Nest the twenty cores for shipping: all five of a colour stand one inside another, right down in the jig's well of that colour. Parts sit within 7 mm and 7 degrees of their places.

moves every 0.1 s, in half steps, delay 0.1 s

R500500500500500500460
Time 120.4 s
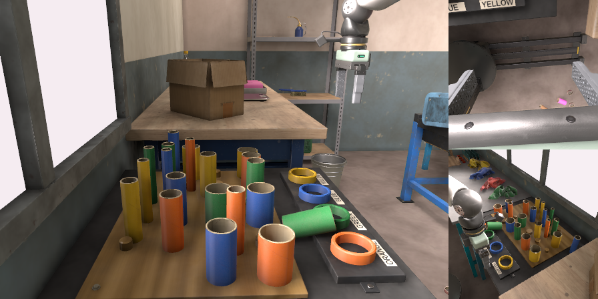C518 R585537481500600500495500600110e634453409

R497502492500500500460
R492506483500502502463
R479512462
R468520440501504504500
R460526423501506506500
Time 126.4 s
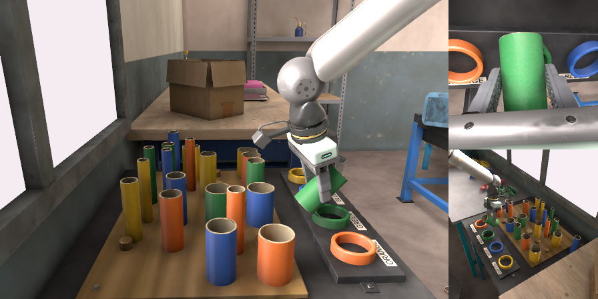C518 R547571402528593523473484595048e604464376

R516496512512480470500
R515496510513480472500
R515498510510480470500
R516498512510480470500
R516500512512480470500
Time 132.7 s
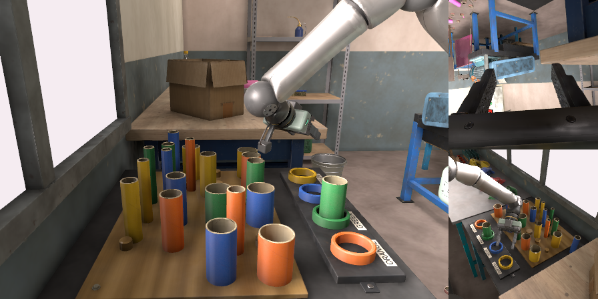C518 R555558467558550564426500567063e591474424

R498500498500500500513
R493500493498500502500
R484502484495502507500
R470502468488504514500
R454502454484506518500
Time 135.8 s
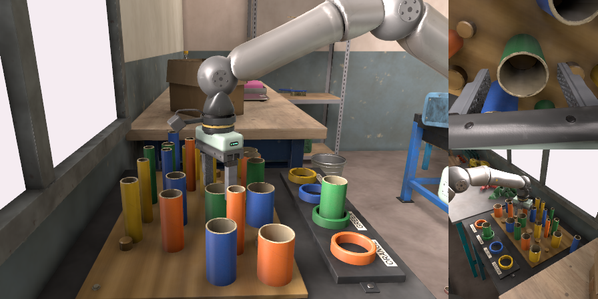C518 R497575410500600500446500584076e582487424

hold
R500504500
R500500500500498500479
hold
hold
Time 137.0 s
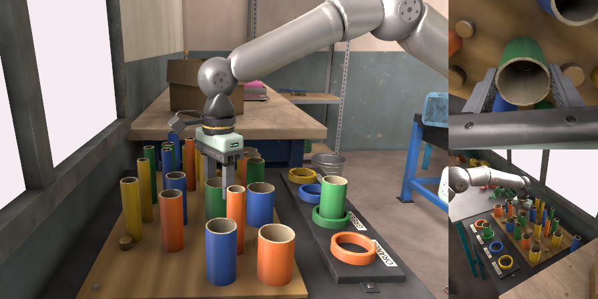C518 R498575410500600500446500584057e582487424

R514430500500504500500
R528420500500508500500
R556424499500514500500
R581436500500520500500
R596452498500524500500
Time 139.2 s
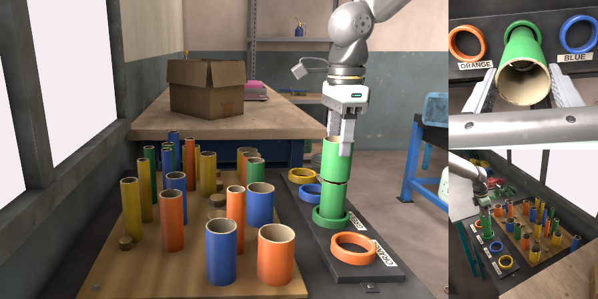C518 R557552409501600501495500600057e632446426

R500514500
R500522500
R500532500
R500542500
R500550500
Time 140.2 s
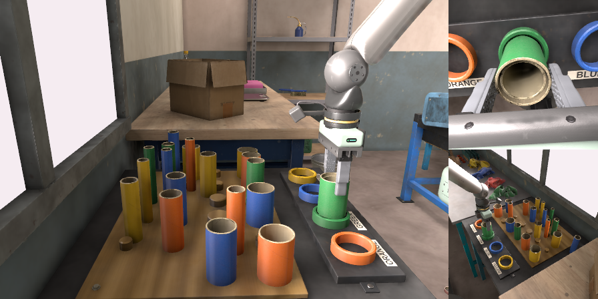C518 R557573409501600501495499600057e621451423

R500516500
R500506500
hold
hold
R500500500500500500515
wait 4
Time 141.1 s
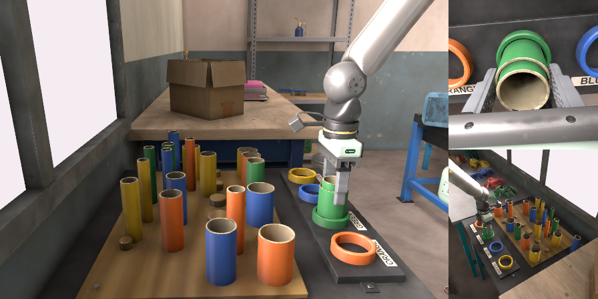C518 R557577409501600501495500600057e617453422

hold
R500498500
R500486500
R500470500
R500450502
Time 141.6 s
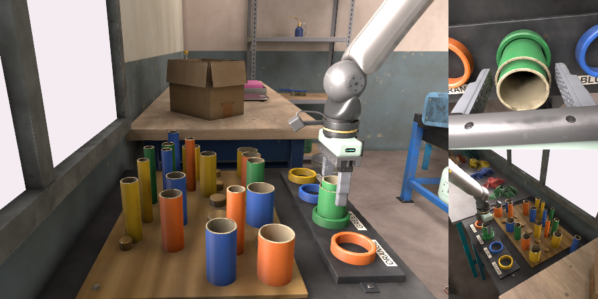C518 R557576409501600501495499600072e618452423

R495436505500500500488
R472440518
R446454533
R423470546
R412480554
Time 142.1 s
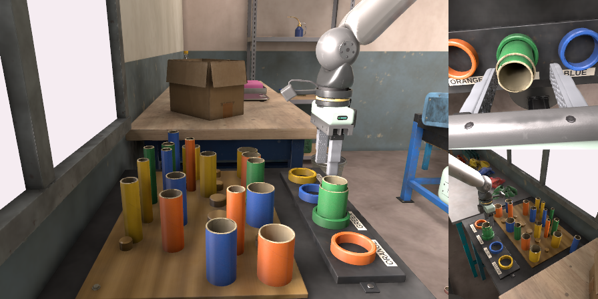C518 R551561413500600500495500600060e623449425

R408488556
R410490556
R414496553
R423502546498500502500
R448508533
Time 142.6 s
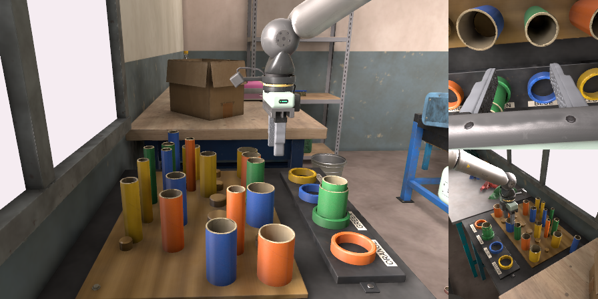C518 R526557428501600500495500600060e607459430

R472510518
R487506508
hold
R500500500
hold
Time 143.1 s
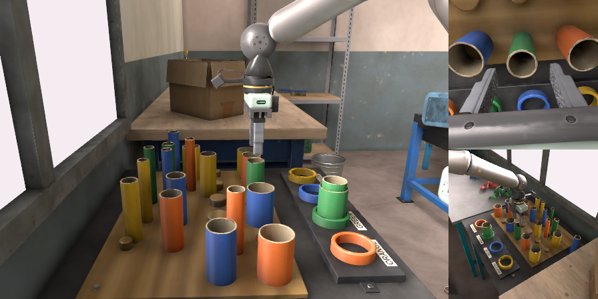C518 R518559433500600500495500600060e601463432

hold
hold
R500500498
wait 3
R502512500
R502524498
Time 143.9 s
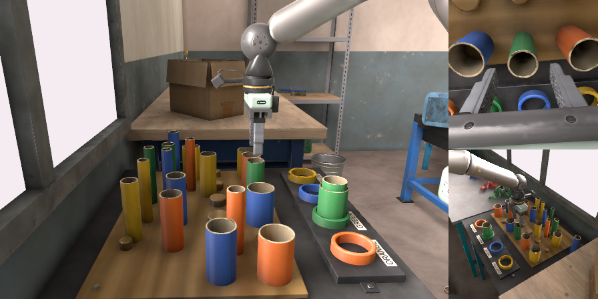C518 R518559433500600500495500600060e601463432

R500534498
R500536500
R500530500
R500522500
hold
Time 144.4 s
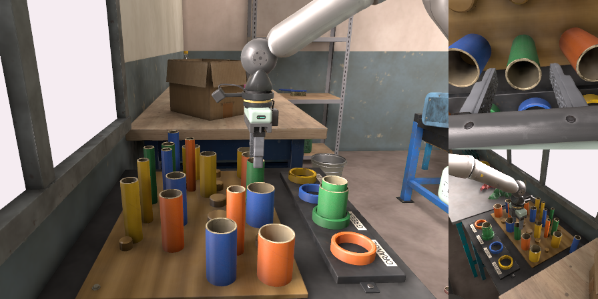C518 R518567433500600500495500600060e598466432

hold
R500500500500502500479
hold
R500500500
R500500500500498500497
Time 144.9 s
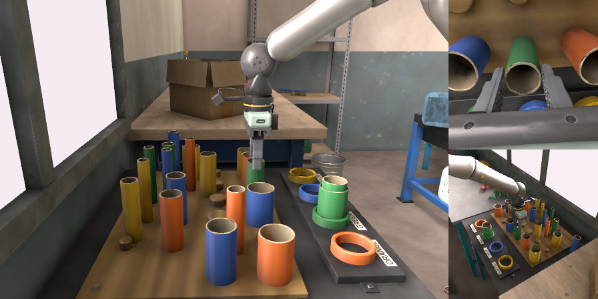C518 R518569433500600500496500600041e598466432

hold
hold
R500484500
R500468500
R502456500
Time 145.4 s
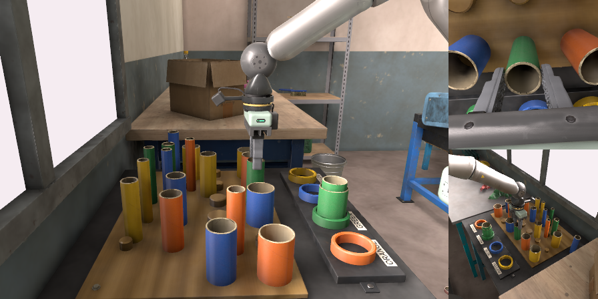C518 R518567433500600500495500600040e598466432

R504448498
R521440487
R543438474
R562442462
R573448454
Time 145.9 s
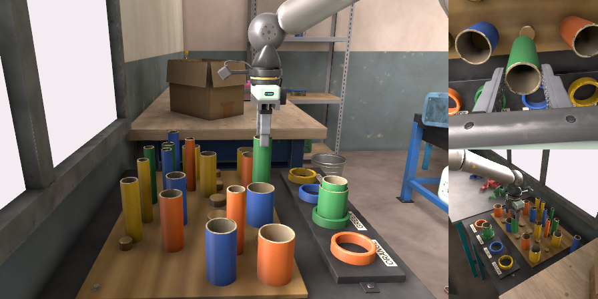C518 R523553430500600500495500600040e607459431

R580452449
R582456449
R582462451
R580470451
R569488457498502498500
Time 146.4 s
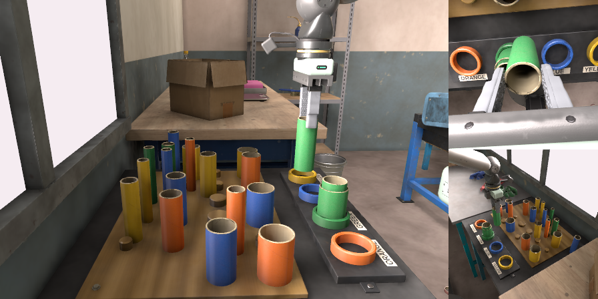C518 R543541417500600500495500600040e628447428

R552508467
R528518482
R509520495
hold
R500504500
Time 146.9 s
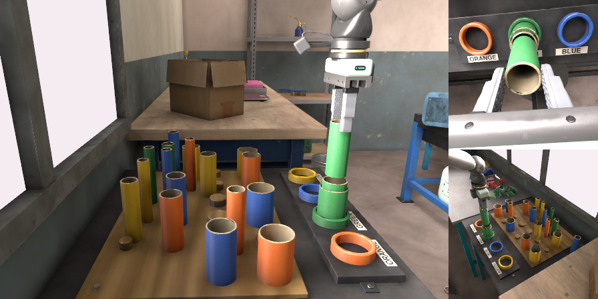C518 R557541409500600499496501600040e637444427

hold
hold
R500504500
R500508500
R498510500
R498514500
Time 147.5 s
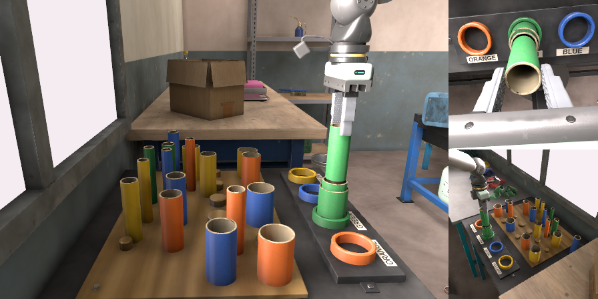C518 R557543409500600499496501600040e636444427

R500522500
R500532500
R500542500
R500550502
R500554500
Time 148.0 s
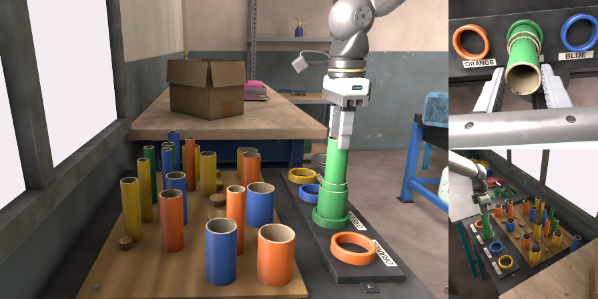C518 R557550409500600499496501600040e633445426

R500554500
R502552500
R502550500
R500534500
R500516500
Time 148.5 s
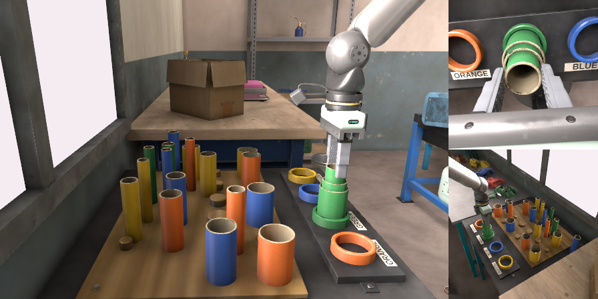C518 R557565409500600499496501600040e625449425

R500506500
hold
hold
R500500500500500500515
hold
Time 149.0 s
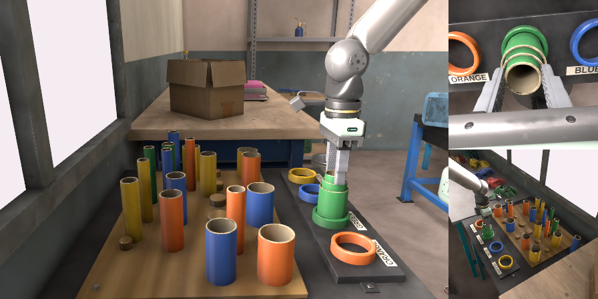C518 R557567409500600499496501600040e623449425

hold
hold
R500494500
R500482500
R492470501
R478462501
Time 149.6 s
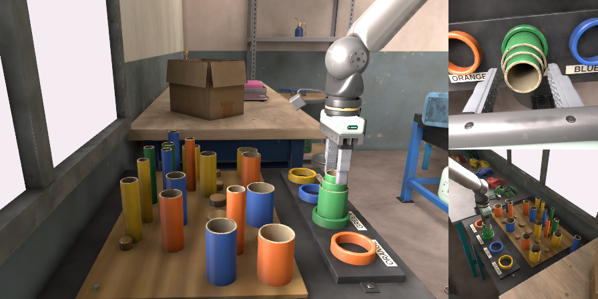C518 R557565409500600499496501600055e625449425

R452472502500500500521
R424492504
R404510506502500500500
R398520505
R404526504
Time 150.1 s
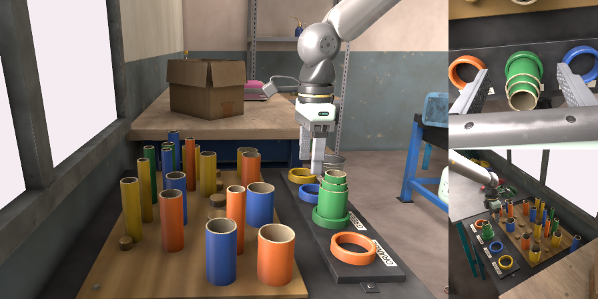C518 R541561410501600499496501600076e616453424

R412530503
R432528503
R458524501
R480514501
R494506501
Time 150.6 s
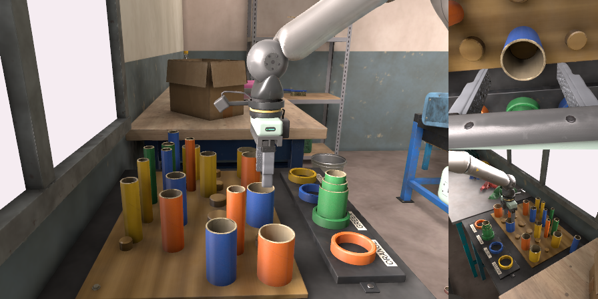C518 R520568411501600500496500600076e598466423

hold
R500500500
hold
R500506498
R502516498
R502528500
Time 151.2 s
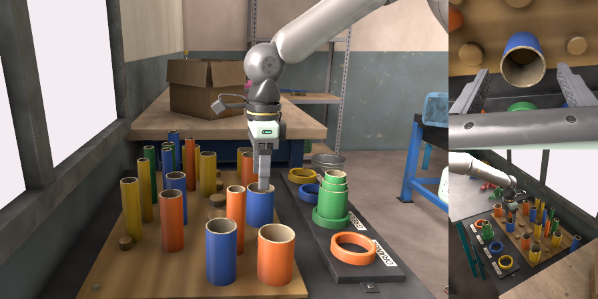C518 R519569411500600500496500600076e598467423

R500536500
R500536500
R500526500
R500514500
hold
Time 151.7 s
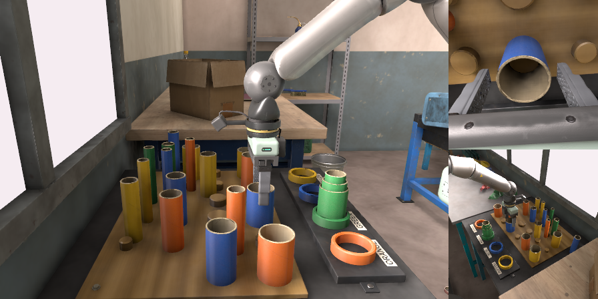C518 R519577411500600500496500600076e595470423

hold
R500500500500498500479
hold
hold
hold
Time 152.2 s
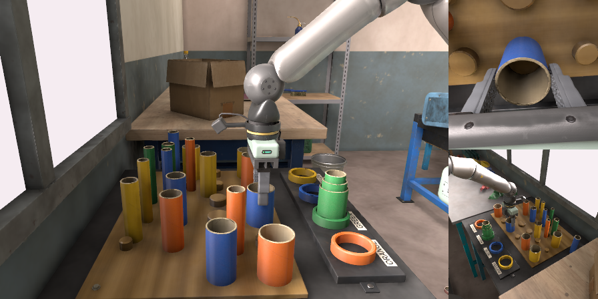C518 R519578411500600500495500600057e594471423

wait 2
R500486500
R500470500
R500454500
R504450501
R522458517
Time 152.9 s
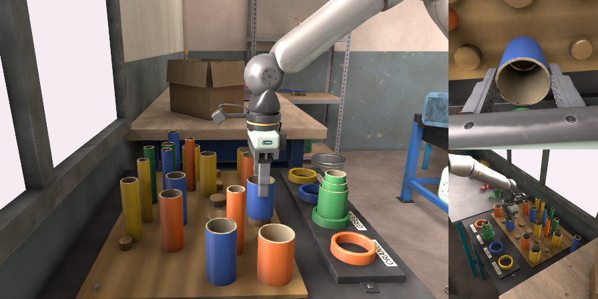C518 R519572411500600500495500600057e597468423

R545474535
R560484547
R571492551
R576496555
R576500557
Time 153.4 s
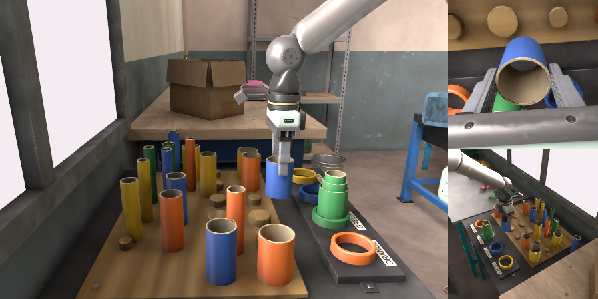C518 R532565420500600500495500600057e608458428

R574502557
R572504555
R560510547
R547516534
R527518521
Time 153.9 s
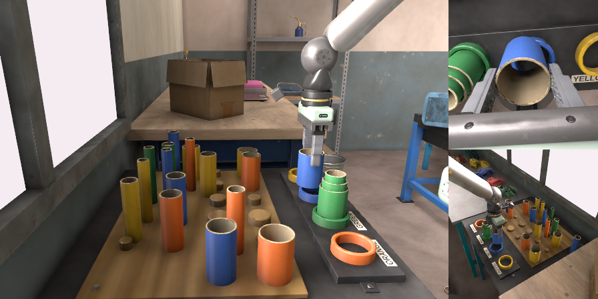C518 R552566435500600500495500600057e621450433

R509514507
R500508502
R500502500
hold
hold
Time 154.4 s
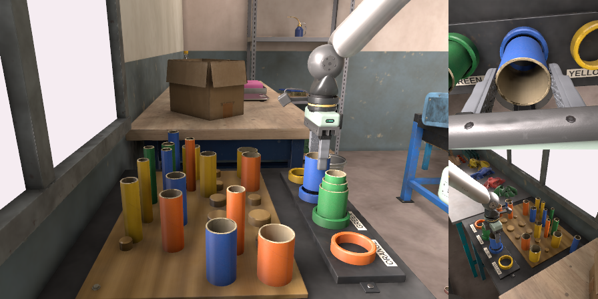C518 R556569438500600500495500600057e622450434

R500504500
R500508500
R500512502
R500514502
R500522500
R500528500
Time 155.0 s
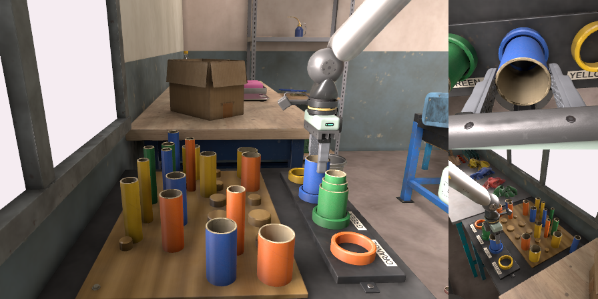C518 R556571438500600500495500600057e620450434

R500522500
R500514500
hold
hold
R500500500500500500515
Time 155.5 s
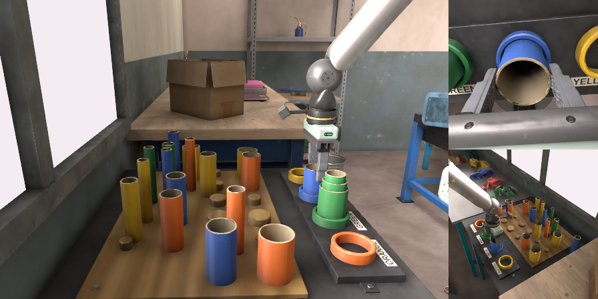C518 R556577438500600500495500600057e617452435

hold
hold
hold
R500498500
R500488500
R500474498
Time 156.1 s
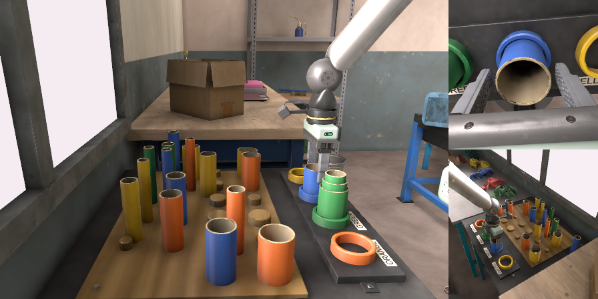C518 R556576438500600500495500600072e617452435

R495460493
R488454483500500500496
R469456462500498500500
R452464440500496500500
R442474425500494502500
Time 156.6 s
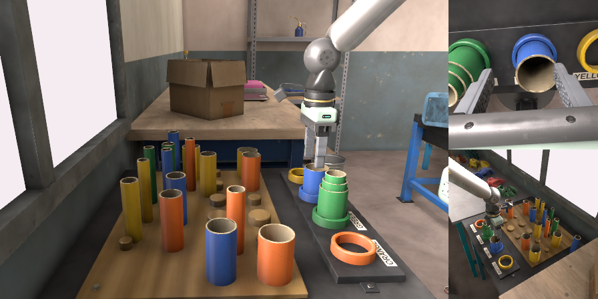C518 R552566433500600500494500600068e621450433

R439478421498494502500
R437480419498494502500
R435482418500494502500
R437484417500494502500
R437486419500494502500
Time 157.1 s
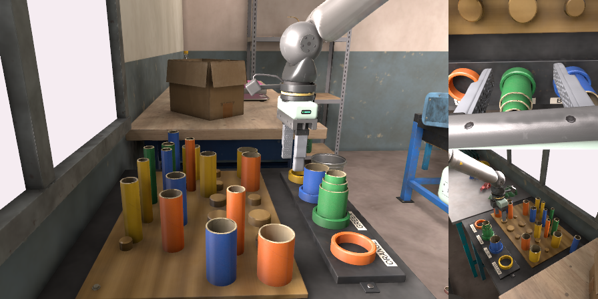C518 R533559409499600500488500599068e612455425

R435488420499494504500
R435490418499494504500
R437492417500496502500
R435494418500496502500
R435498418500494502500
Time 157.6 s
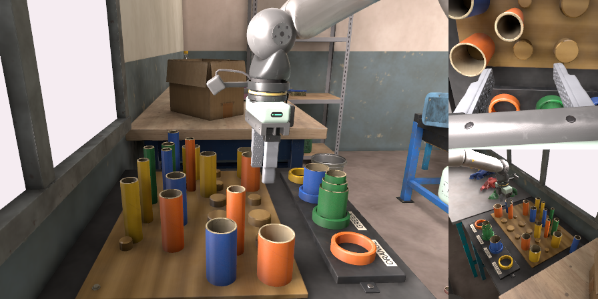C518 R515556386497600499483500599068e600467415

R437504419498494502500
R442516427499494504500
R450526440
R469528462500498502500
R486526484
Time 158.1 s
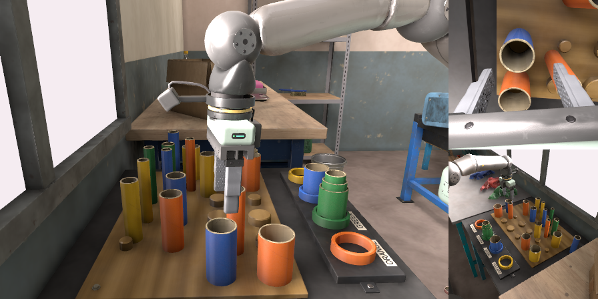C518 R500560367496600499479500598068e586488403

R498512496
hold
hold
R500500500
R500502500
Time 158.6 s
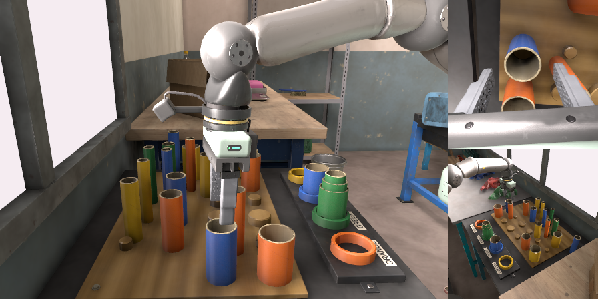C518 R499563366495600499478500598068e585492402

R500512500
R500522500
R500532500
R500536500
R500530500
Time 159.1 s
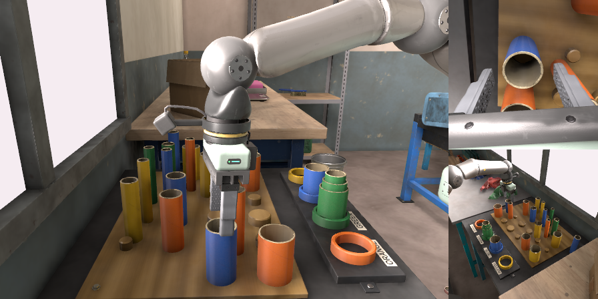C518 R499568366495600499478500598068e584493402

R500520500
R500510500
hold
hold
R500500500500498500479
